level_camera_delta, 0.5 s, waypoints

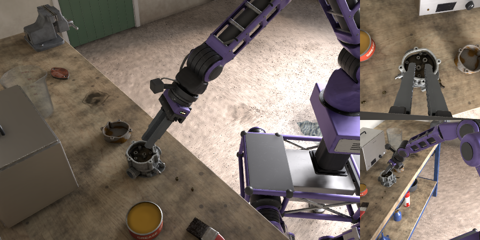R -83 554 523, -57 79 -22, -37 -1 93, 17. Camera 1548, 0 68 73, 100 0 0

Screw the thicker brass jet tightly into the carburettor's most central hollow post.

R489536493500500500500
